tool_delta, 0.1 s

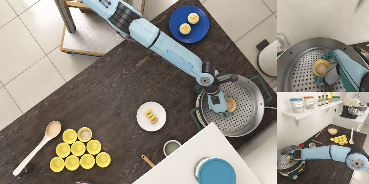R 375 1317 111, 55 83 1, 4 -1 -100, 59, tips 15 11 124, 24 88 126, 6 82 125, -10 41 61, -21 40 55. Camera 1434, -2 99 13, 100 2 0

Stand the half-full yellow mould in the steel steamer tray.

R497500503500500500485t500503500i500498500m500498500r500500500l500500500
